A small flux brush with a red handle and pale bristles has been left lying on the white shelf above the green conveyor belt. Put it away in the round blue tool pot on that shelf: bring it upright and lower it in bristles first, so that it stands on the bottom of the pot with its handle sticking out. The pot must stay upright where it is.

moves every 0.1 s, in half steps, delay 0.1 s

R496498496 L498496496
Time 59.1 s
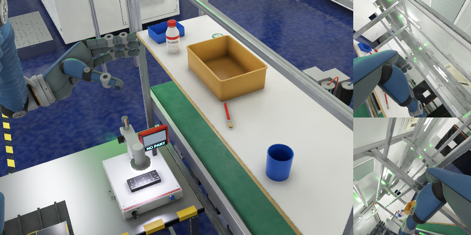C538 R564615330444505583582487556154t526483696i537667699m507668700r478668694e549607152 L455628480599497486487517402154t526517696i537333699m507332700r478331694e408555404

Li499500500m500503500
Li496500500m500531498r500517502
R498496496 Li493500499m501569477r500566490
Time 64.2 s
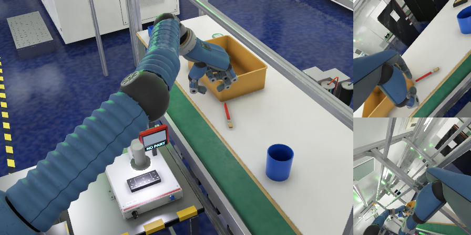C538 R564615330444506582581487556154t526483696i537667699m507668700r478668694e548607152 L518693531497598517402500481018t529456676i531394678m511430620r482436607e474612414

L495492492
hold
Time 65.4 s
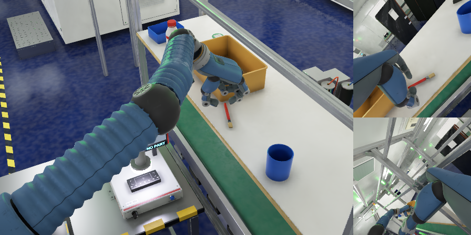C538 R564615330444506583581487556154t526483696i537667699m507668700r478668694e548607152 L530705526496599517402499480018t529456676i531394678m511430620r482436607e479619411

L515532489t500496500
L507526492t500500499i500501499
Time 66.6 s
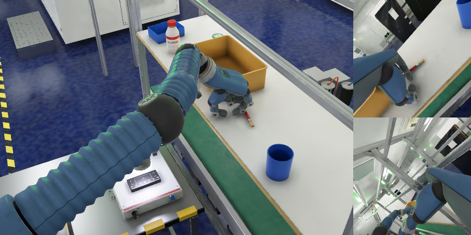C538 R564615330444505582581487556154t526483696i537667699m507668700r478668694e548607152 L534715525498599517402501479003t529446676i532404677m511430619r481435607e481625410

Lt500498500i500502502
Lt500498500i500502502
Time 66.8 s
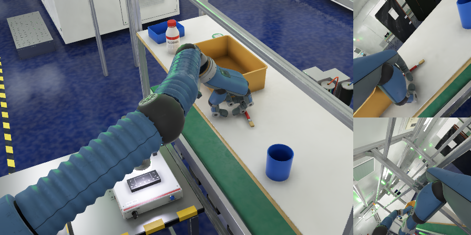C538 R564615330444505582581487556154t526483696i537667699m507668700r478668694e548607152 L534715525498599517402501479001t529444676i533405677m511430619r481435607e481625410

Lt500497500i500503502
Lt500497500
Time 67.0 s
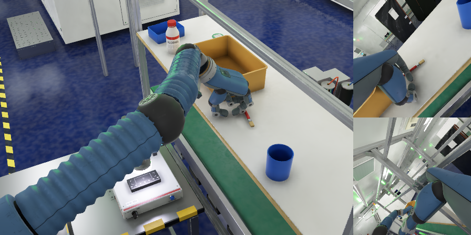C538 R564615330444505582581487556154t526483696i537667699m507668700r478668694e548607152 L534715525498599517402501479000t529443676i533406677m511430619r481435607e481625410

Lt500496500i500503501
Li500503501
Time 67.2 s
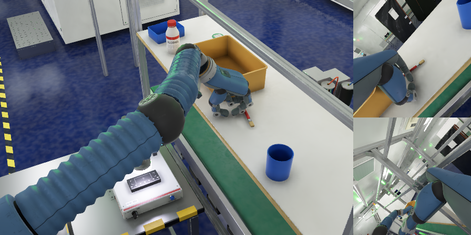C538 R564615330444505582581487556154t526483696i537667699m507668700r478668694e548607152 L534715525498599517402501479000t529441676i533408677m511430619r481435607e481624410

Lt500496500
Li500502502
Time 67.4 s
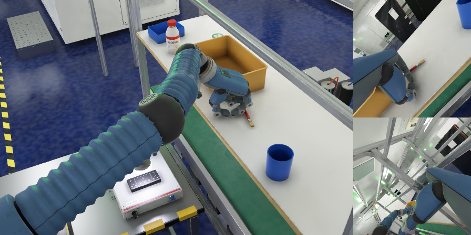C538 R564615330444505582581487556154t526483696i537667699m507668700r478668694e548607152 L534715525498599517402501479000t529439676i533410677m511430619r481435607e481625410

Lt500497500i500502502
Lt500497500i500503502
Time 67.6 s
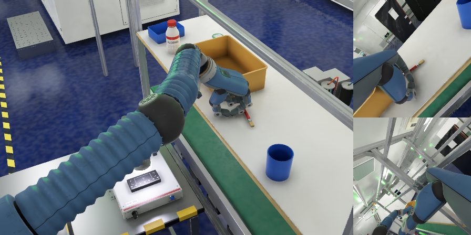C538 R564615330444505582581487556154t526483696i537667699m507668700r478668694e548607152 L534715525498599517402501479000t530437676i533411677m511430619r481435607e481625410

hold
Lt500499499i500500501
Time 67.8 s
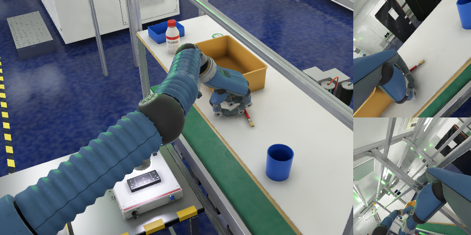C538 R564615330444505582581487556154t526483696i537667699m507668700r478668694e548607152 L534715525498599517402501479000t530436676i533413677m511430619r481435607e481625410

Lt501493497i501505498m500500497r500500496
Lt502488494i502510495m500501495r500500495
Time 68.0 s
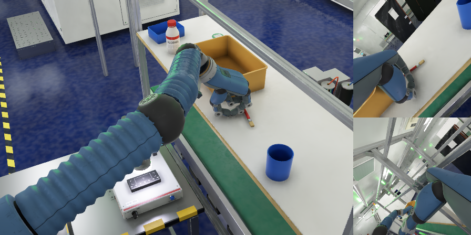C538 R564615330444505582581487556154t526483696i537667699m507668700r478668694e548607152 L534715524498599517402501479000t529436676i533413678m511430619r481435607e481624410

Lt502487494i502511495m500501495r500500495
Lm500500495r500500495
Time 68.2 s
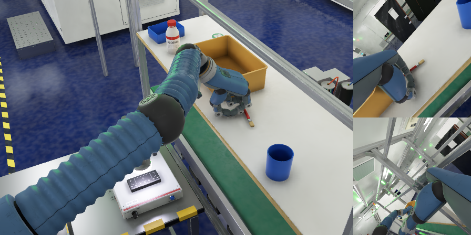C538 R564615330444505582581487556154t526483696i537667699m507668700r478668694e548607152 L534715525498599517402501479000t530434675i534414676m511430616r481435603e481625410

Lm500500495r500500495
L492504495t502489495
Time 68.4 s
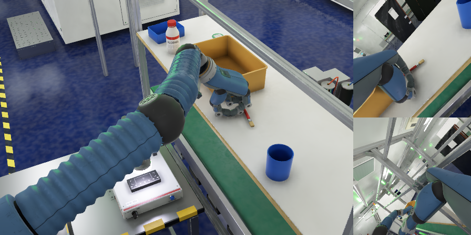C538 R564615330444505582581487556154t526483696i537667699m507668700r478668694e548607152 L534715525498599516402501479000t530433675i534414676m511431613r481435600e481625410

L492494495t501497497i500503498m500501500r500500501
L494482498t500511500i498490501m500500504r500500506
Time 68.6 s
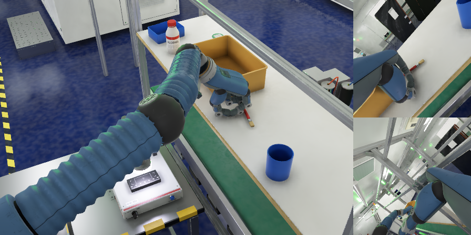C538 R564615330444505582581487556154t526483696i537667699m507668700r478668694e548607152 L534715525498599517402501479000t530433675i534414676m511431610r482435597e481625410

L506472502502496502500t500521503i497481502m500498507r500500509
L521466508502488502500t500520502i498482503m500499507
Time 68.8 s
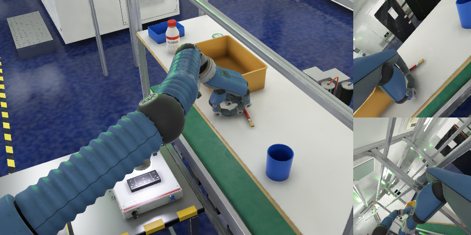C538 R564615330444506582581487556154t526483696i537667699m507668700r478668694e548607152 L533715525497599517402501479000t530436674i534412676m511431612r482435600e481624410

L545470515502478502500i499490501m500500504r500500503
L560478525504470502500t500504500m499500503
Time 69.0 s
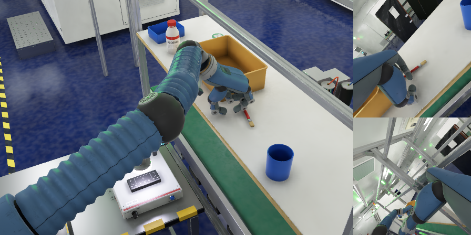C538 R564615330444506582581487557154t526483696i537667699m507668700r478668694e548607152 L535712526496599517403500477012t530452677i531397678m511430617r482435606e481624410

L560482527506472502500t500501500
L549484520506478500500
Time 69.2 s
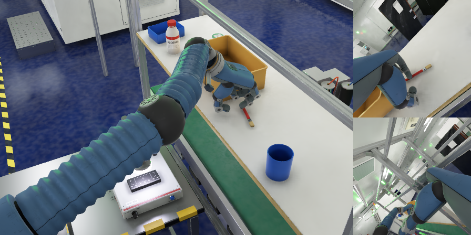C538 R564615330444506583582487556154t526483696i537667699m507668700r478668694e548608151 L540710528493599516405499468018t530456676i531394678m511430619r482435606e481627411

L527486510506488498500
hold
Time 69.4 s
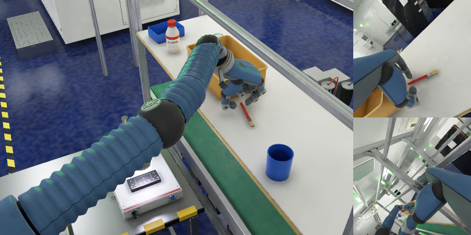C538 R565615330444506583582487556154t526483696i537667699m507668700r478668694e548608152 L545709531490598516408497460018t529456676i531394678m510430620r482435606e480630412

hold
L496494494502500496500
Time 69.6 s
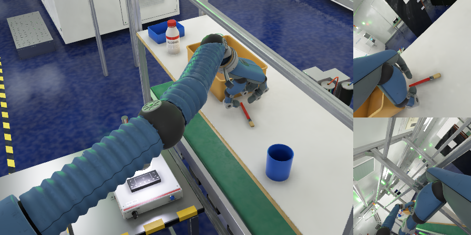C538 R564615330444506582581487557154t526483696i537667699m507668700r478668694e548608152 L547709532490598516409497458018t529456676i531394678m510430620r482435606e481631412

hold
L498498496t500495499i500504500
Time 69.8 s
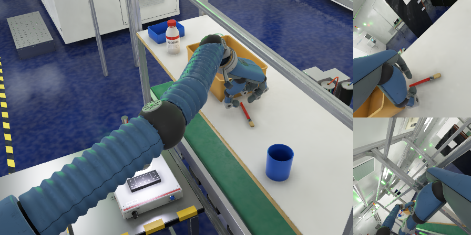C538 R564615330444506582581487556154t526483696i537667699m507668700r478668694e548608151 L547709532491598517409499458018t529456676i531394678m510430620r482435606e481630412

L502510500i500505500
L506520504500498496500t500499500i499500500
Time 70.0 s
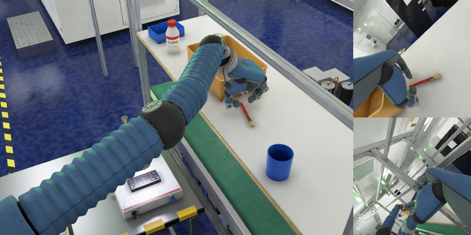C538 R564615330444506583582487556154t526483696i537667699m507668700r478668694e548608151 L547709532491598517409499458016t530455676i531395678m510430620r482435606e481630412

L504526502t500498499i500502499m500500498r500500499
L498522500t500500501i500502500m501500500r500500501
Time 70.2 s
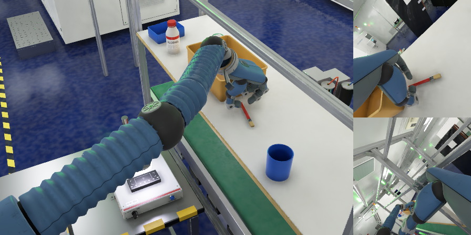C538 R564615330444506582581487556154t526483696i537667699m507668700r478668694e548607152 L548711532491598517409499458013t530452676i531397678m510430620r482435606e480632413

L496518494t500499499i500504499m500500499r500500499
L497514492t501494498i502508497m500500496r500500495
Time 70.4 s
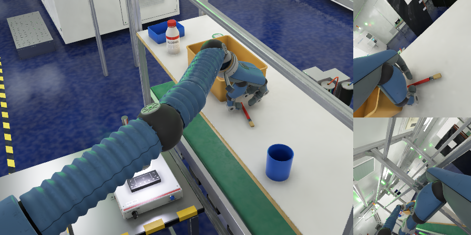C538 R564615330444506582581487556154t526483696i537667699m507668700r478668694e548608152 L548714533492598517410500457011t530451676i531398678m511430619r482435606e480634414

Lt500499500i500501500m500500501r500501500
Lt500496499i500503500m500500498r500500498
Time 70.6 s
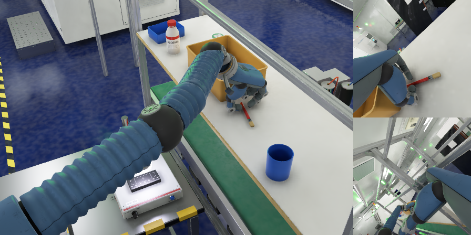C538 R564615330444506582581487556154t526483696i537667699m507668700r478668694e548608151 L548715533493598517410501457008t530450675i532401676m511430617r482435604e480634414

Lt499503501i498495503m500500503r500500503
Lt500498501i500501503
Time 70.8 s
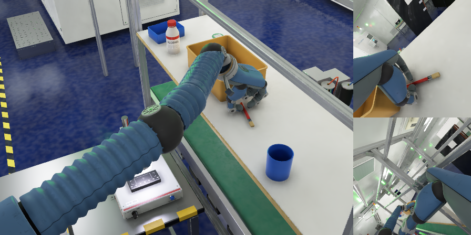C538 R564615330444505582581487556154t526483696i537667699m507668700r478668694e548608152 L549715533493598517410501457006t530448675i532403676m511430617r482436604e480635414

Lt500497502
Lt500495501i500502502
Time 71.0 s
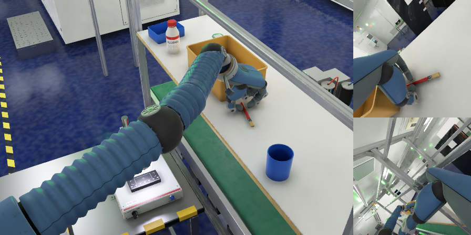C538 R564615330444506582581487557154t526483696i537667699m507668700r478668694e548607152 L549715533493598517410501457006t530449675i532403676m511431619r482436606e480635414

Lt500496500i500503501
Lt500496500i500503501
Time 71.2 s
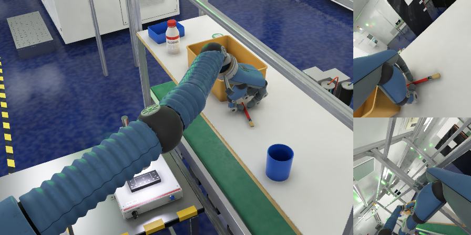C538 R564615330444506582581487556154t526483696i537667699m507668700r478668694e548607152 L549715533493598517410501457002t530445676i533405677m511430619r482436606e480635414

Li500503501
Lt500497500i500503502
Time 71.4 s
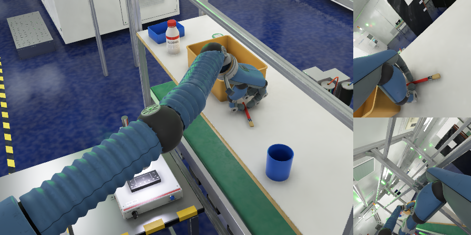C538 R564615330444506582581487556154t526483696i537667699m507668700r478668694e548607152 L549715533493598517410501457000t530443676i533407677m511430619r482436606e480635414

Lt500496500i500503501
L492506493t500499499i500501500
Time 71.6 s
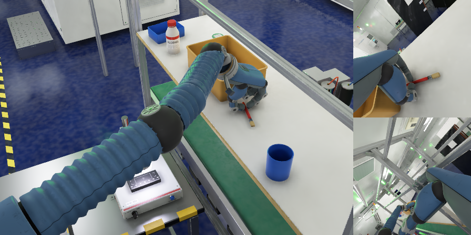C538 R564615330444505582581487556154t526483696i537667699m507668700r478668694e548608152 L549715533493598517410501457000t530442676i533408678m511431619r482436606e480635414

Lt501495497i501505498m500500496r500499497
Lt501490495i502510495m500501495r500500495
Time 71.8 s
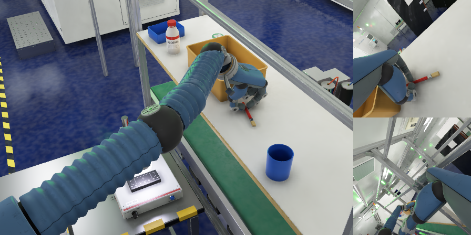C538 R564615330444505582581487556154t526483696i537667699m507668700r478668694e548608152 L549715533493598517410501457000t530441676i533408678m511430619r482436606e480635414

Lt501489495i502511495m500501495r500500495
L492500493t501489495m500500495r500500495
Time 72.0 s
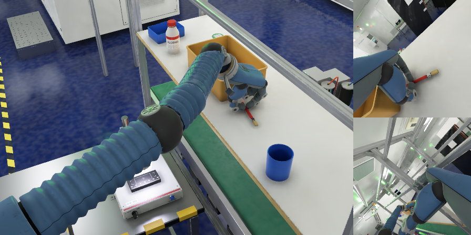C538 R564615330444506582581487556154t526483696i537667699m507668700r478668694e548608152 L549715533493598517410501457000t530439675i533409677m511431616r481435603e480635414

L492490493i502511496m500500495r500499495
L492480493m500500495r500499496
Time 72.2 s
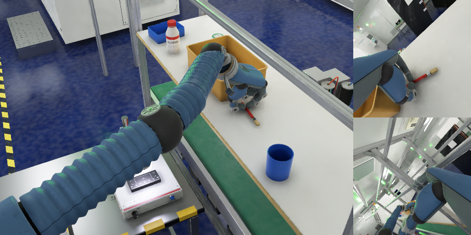C538 R564615330444506582581487556154t526483696i537667699m507668700r478668694e548607152 L549715533493598517410501457000t530439675i533409677m511431613r482435600e480635414

L492468493m500500495r500499496
L495456492t500492497i501508496m500500495r500499496
